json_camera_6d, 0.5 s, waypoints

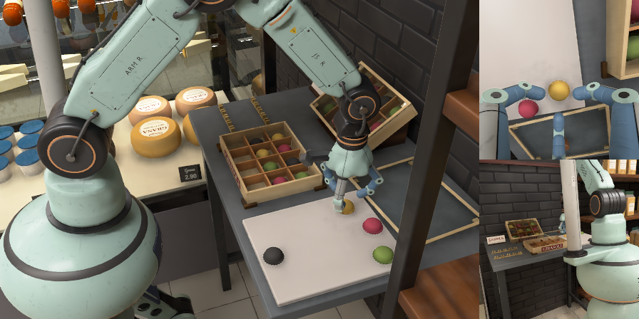R 230 83 1011, 6 79 62, 44 -57 69, 46, tips 0 -31 132, 27 15 133, -27 15 133. Base. Camera 732, -7 -79 -61
{"arm": {"position": [0.230, 0.083, 1.011], "rotation": [-0.896, -0.230, 0.379, 0.440, -0.575, 0.690], "gripper": 0.046, "thumb": [0.000, -0.031, 0.132], "index": [0.027, 0.015, 0.133], "middle": [-0.027, 0.015, 0.133]}, "base": [0.000, 0.000, 0.000]}

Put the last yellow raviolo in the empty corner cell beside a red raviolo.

{"arm": {"position": [0.232, 0.094, 1.017], "rotation": [-0.883, -0.237, 0.405, 0.464, -0.569, 0.679], "gripper": 0.045, "thumb": [0.000, -0.029, 0.132], "index": [0.025, 0.014, 0.133], "middle": [-0.025, 0.014, 0.132]}, "base": [0.000, 0.000, 0.000]}
